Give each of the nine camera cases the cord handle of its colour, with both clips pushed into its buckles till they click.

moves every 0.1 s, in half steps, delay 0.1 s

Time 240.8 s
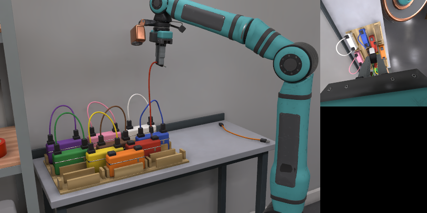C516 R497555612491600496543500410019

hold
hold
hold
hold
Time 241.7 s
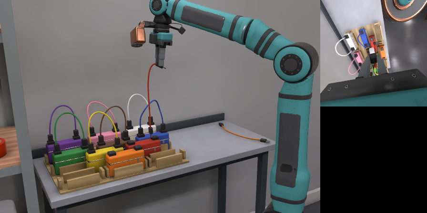C516 R496558611491599495544500410019

R436588486492508521500
R422598486491520529500
R414600487491536533500
R417596492492556535500
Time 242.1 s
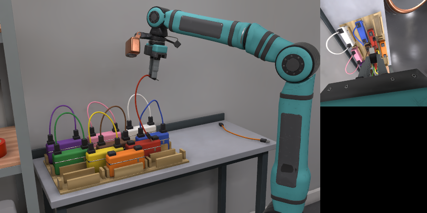C516 R486572609480598492539501408019

R423590498494572535500
R434580501497588532500
R446570500503598530500
R457562496505602526500
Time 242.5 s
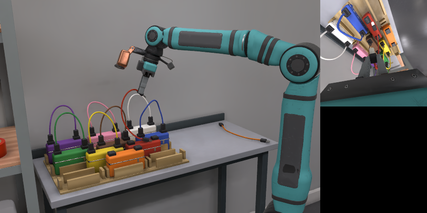C516 R474586609462592500501501400019

R463558494506602523500
R469558489510596523500
R474560485517588524500
R478564482523578528500
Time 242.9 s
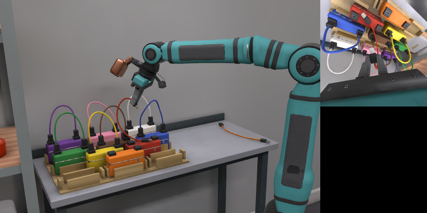C516 R468596608459587526449502414019

R482570478529568529500
R486576477533560531500
R489582473538550534500
R493584471544540536500
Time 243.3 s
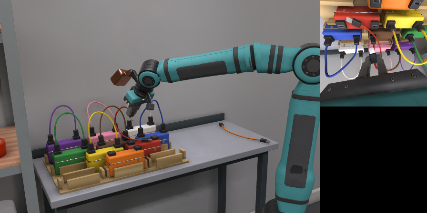C516 R465608605461575554421503439019

R499576470541528532500
R501562474537518526500
R504542479528508519500
R505528485520504514500
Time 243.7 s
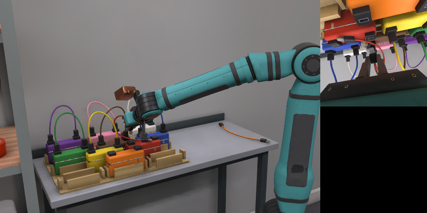C516 R464620601461555574412501453019

R505514491513500509500
hold
hold
R504498500500500500500
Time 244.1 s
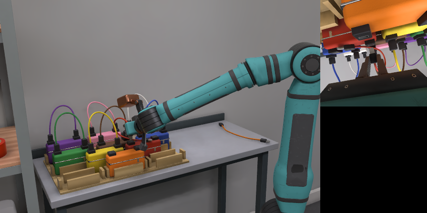C516 R465623599459547578412500453019

R502498500
hold
hold
R502504500500502500500
R500508502
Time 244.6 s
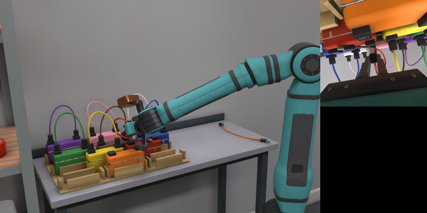C516 R465623600459547578412500453019

R500516502
R500520502500502500500
R502522500
R502522498
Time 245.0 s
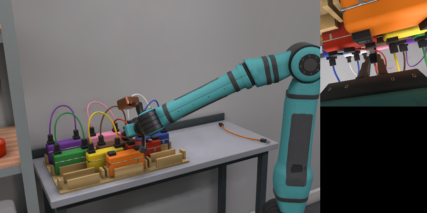C516 R465625600460547578411500454019

R502526500
R502530500
R502530500
hold
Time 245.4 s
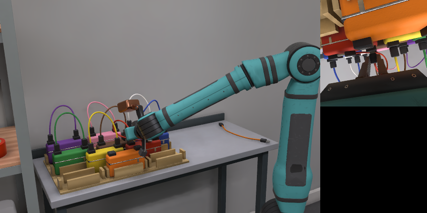C516 R465627599459545580411500455019

R500518502
R500508502
R500504502
R502504502
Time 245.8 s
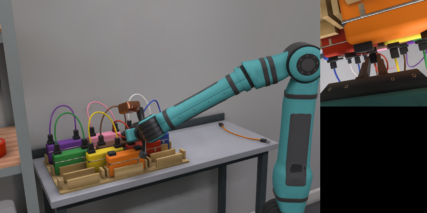C516 R465628600459544580411500455019

hold
hold
R504504500496500498500
R504504498498500498500
R504504498500500500500
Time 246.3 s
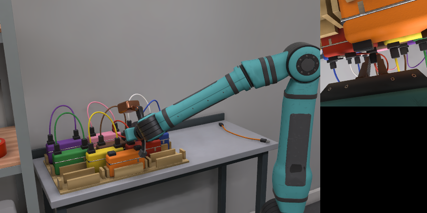C516 R465628600460545579411500455019

hold
R502510500
R502516500
R502522500
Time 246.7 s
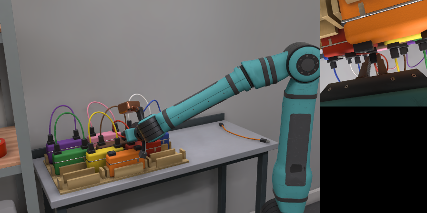C516 R465628599459544580411500455019

R502526500
R502524502
hold
R502512502493500495500
